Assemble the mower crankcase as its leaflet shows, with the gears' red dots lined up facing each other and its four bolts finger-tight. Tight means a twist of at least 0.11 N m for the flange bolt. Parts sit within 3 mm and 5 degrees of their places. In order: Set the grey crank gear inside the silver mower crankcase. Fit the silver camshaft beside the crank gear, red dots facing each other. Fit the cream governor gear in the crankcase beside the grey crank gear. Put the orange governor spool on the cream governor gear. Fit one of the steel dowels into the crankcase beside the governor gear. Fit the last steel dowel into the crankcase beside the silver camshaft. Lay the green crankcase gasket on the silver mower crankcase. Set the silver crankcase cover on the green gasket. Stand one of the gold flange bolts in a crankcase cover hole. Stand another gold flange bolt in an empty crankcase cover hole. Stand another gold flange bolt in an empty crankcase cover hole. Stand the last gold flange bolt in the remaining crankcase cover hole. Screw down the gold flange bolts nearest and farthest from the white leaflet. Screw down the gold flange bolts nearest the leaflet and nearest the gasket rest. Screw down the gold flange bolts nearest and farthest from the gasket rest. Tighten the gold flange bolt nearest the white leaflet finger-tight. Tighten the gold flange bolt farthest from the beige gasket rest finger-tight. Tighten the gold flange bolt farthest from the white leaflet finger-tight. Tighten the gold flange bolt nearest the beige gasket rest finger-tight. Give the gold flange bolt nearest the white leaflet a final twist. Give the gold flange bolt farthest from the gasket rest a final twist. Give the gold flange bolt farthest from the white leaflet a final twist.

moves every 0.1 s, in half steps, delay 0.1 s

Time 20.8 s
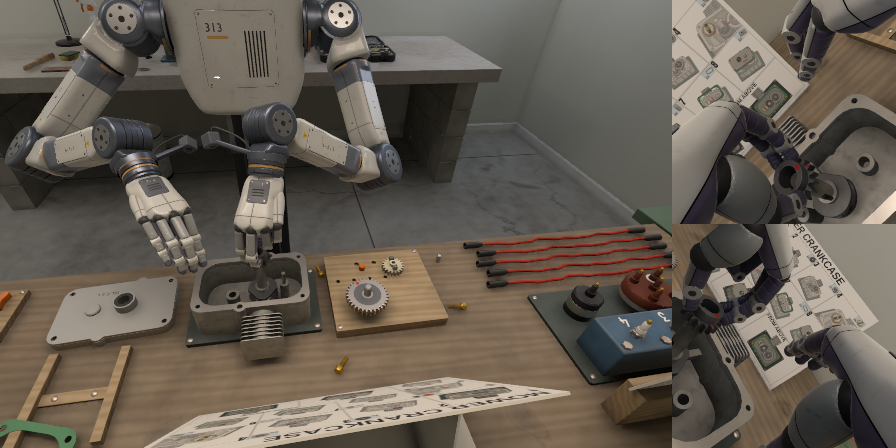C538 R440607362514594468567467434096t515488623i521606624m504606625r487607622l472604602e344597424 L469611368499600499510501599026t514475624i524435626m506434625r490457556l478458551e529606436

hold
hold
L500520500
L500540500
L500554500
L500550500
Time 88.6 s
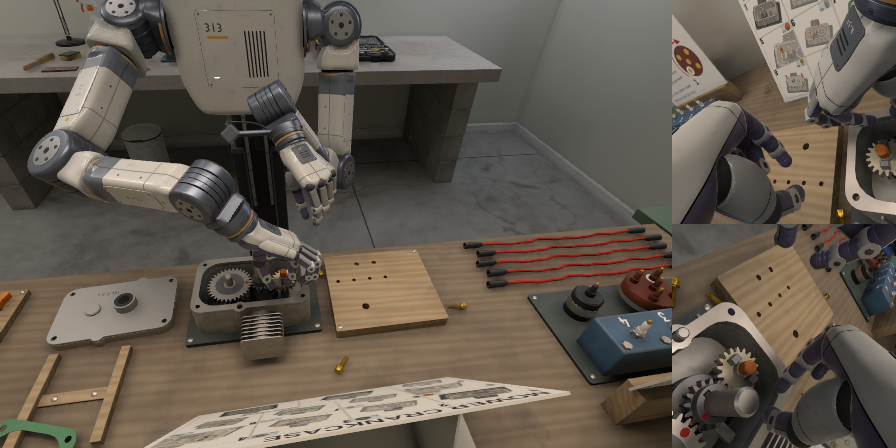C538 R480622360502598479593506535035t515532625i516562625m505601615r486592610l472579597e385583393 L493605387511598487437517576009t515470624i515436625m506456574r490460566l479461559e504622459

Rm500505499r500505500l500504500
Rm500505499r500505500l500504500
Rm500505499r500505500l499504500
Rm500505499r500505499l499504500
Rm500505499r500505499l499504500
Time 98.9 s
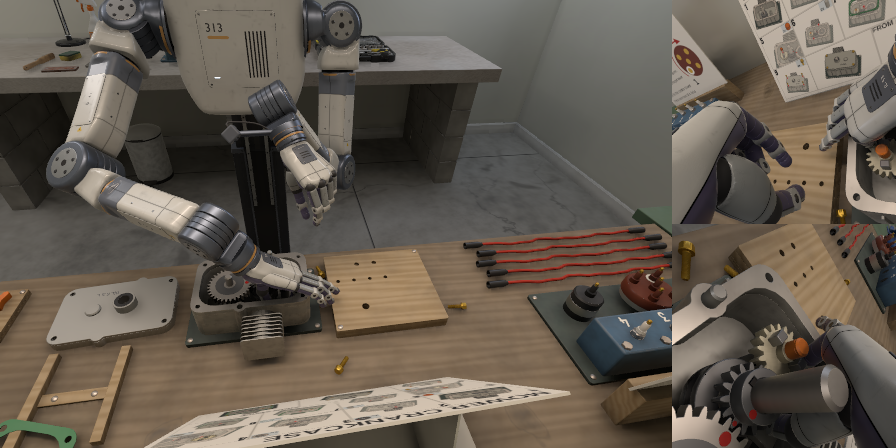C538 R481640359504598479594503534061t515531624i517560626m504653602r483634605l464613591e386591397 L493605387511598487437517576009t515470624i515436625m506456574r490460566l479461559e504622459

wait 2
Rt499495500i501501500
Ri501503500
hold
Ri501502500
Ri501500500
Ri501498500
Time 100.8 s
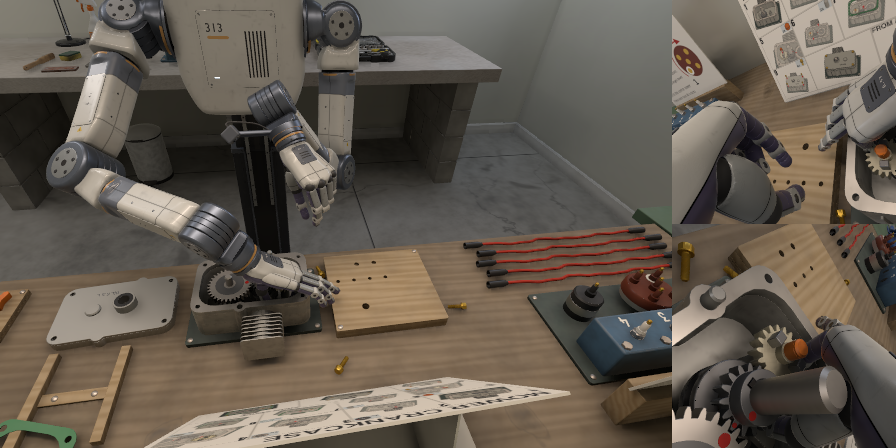C538 R481640359504598480594504534063t515530624i521563626m504653602r483634605l464613591e386591397 L493605387511598487437517576009t515470624i515436625m506456574r490460566l479461559e504622459

R498486501i501497499
R497484500i500495499
R500486500t499498500i500495499
Rt499497500i499496499
hold
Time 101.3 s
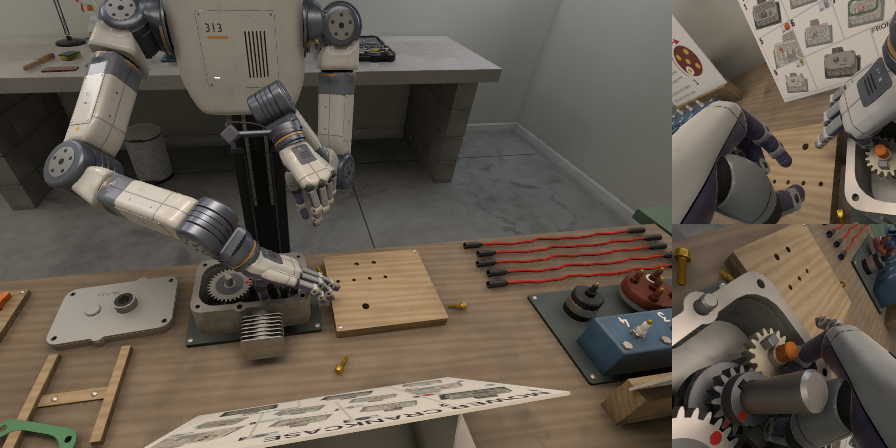C538 R481637359504598480594504534065t516526624i521560625m504653602r483634605l464613591e386590397 L493605387511598487437517576009t515470624i515436625m506456574r490460566l479461559e504622459

R498498501t499497500i499499500
Ri499502500
Rt499497500i500504501
hold
Rt498497500i501504501
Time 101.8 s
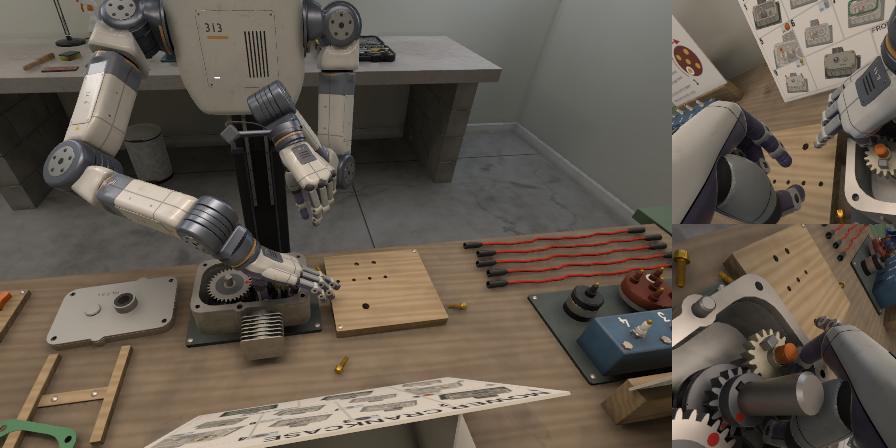C538 R481636359504598479594504534069t516524624i520561625m504653602r483634605l464613591e386589397 L493605387511598487437517576009t515470624i515436625m506456574r490460566l479461559e504622459

hold
Ri501500500
Rt499497500i501498500
Ri500497499
Ri500496499
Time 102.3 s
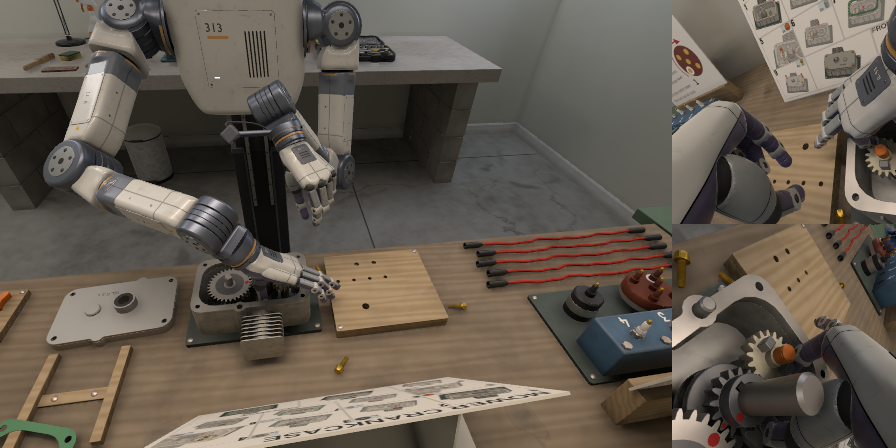C538 R481636359504598480594504534070t515523624i522563626m504653602r483634605l464613591e386589397 L493605387511598487437517576009t515470624i515436625m506456574r490460566l479461559e504622459

Ri499495498
Ri499496499
Ri499498500
hold
Ri500501501
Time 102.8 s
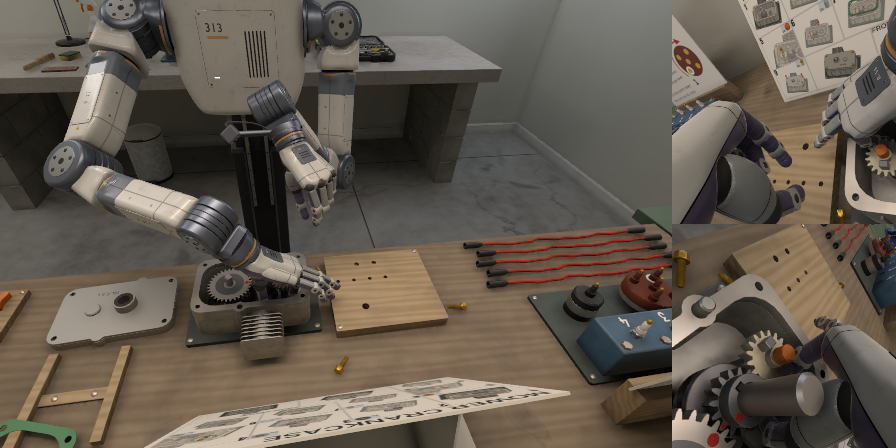C538 R481636359504598480594503534068t516523624i520559625m504653602r483634605l464613591e386589397 L493605387511598487437517576009t515470624i515436625m506456574r490460566l479461559e504622459

Ri501503501
Ri501504501
Ri501502500
Ri501502500
R497494500500506497500
R497488500501512494500i500499499
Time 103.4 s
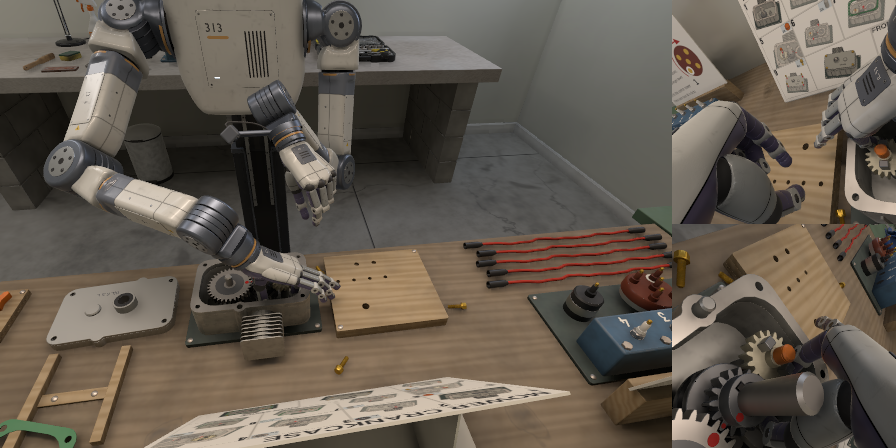C538 R481636359504598480594503534070t515523624i522563626m504653602r483634605l464613591e386590397 L493605387511598487437517576009t515470624i515436625m506456574r490460566l479461559e504622459

R497484500503516493500i500498499e481498501
R497484500504516492500i499498500
hold
R500496503500504497500t499499500
Rt499498500
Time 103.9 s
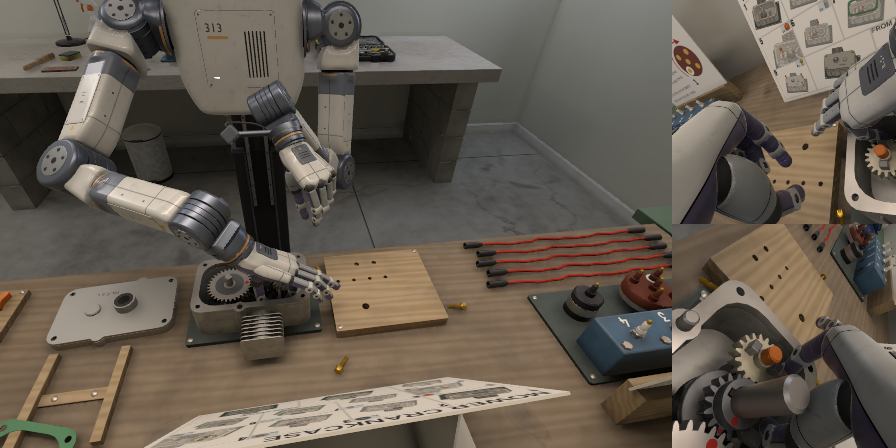C538 R480633359506598482597498523071t515521624i521561626m504653602r483634605l464613591e383590397 L493605387511598487437517576009t515470624i515436625m506456574r490460566l479461559e504622459

hold
Rt499498500
Rt500501500
Rt500505500
hold
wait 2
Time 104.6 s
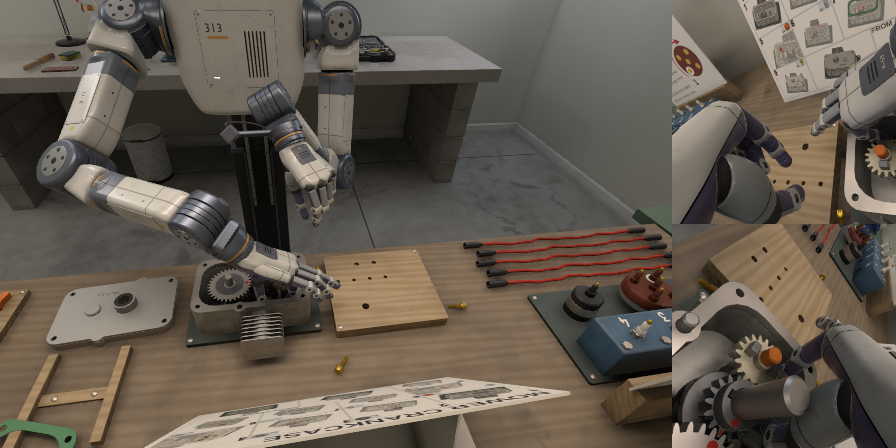C538 R480633359506598482597498523069t514523624i521561626m504653602r483634605l464613591e383590397 L493605387511598487437517576009t515470624i515436625m506456574r490460566l479461559e504622459

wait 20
Rt500499500
Rt501503500
hold
hold
hold
hold
hold
hold
hold
hold
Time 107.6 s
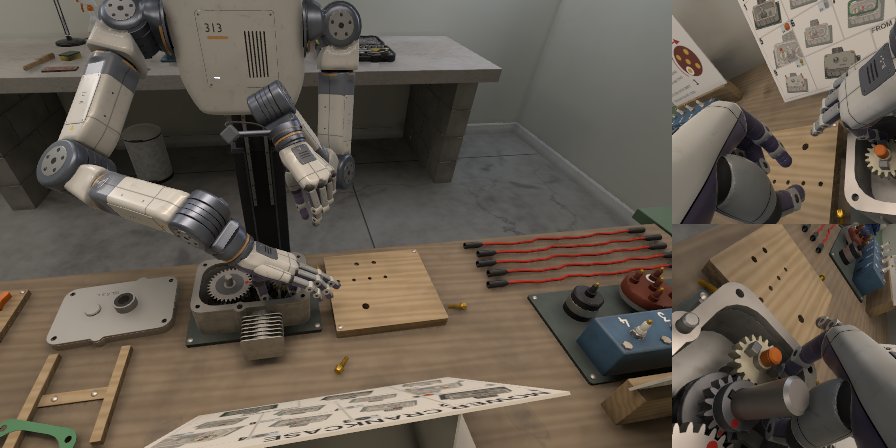C538 R480633359506598482597498523065t514528624i521561626m504653602r483634605l464613591e383590397 L493605387511598487437517576009t515470624i515436625m506456574r490460566l479461559e504622459

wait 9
R501490502r500501500l500501500
R500482503
R500472503r500501500
R498470501498502501500r500502499l500502499
R500466500
R499468498r500502498
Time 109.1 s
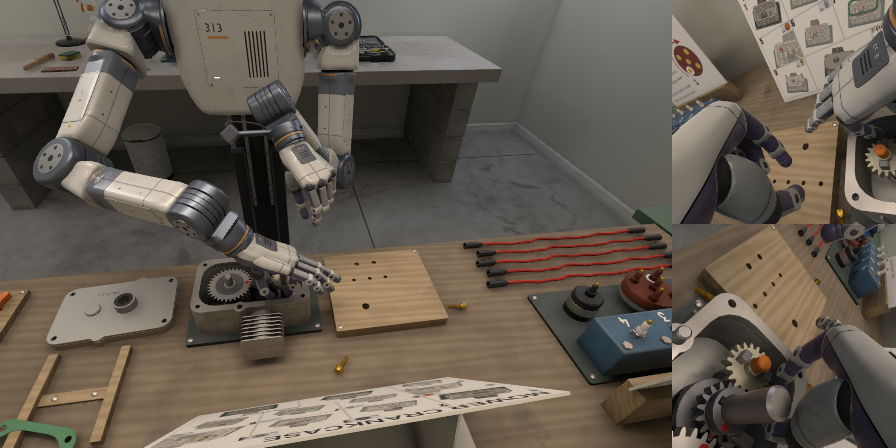C538 R480628360506598481597498522065t515527624i521561626m504653602r483637604l464615591e382587396 L493605387511598487437517576009t515470624i515436625m506456574r490460566l479461559e504622459

R500480500r500502498l500502499
Rr500502499
R500500500r500501500l499502499
Rr500501500l499502499
Rr500502498l499502498
Rt500496500l499502498
Rt501515498r500502498l499502498
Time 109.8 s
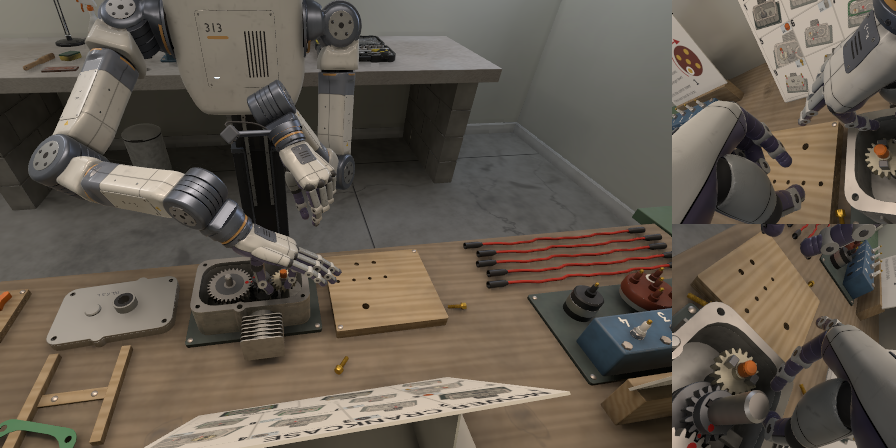C538 R480625360506598481597499522065t515527624i521561626m504653602r483641601l463620588e382587395 L493605387511598487437517576009t515470624i515436625m506456574r490460566l479461559e504622459

Rt501516497
Rt501516497l500501499
Rt501511497r500501500l500501499
Rt501507498
Rr500502499l500501499
